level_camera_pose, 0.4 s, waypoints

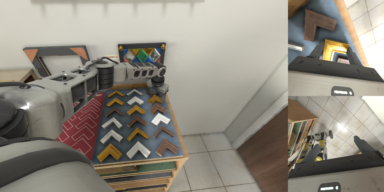R 440 185 -107, 0 100 0, 82 0 -57, 110. L 80 514 532, 7 99 8, 79 0 -62, 71. Base. Head 35 43. Camera 545, 0 68 73, 100 0 0
R610546223500600500582500443110 L520628383507599508579500438071 B500500500 E500500

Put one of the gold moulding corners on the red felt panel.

L519624382507599508579500438061
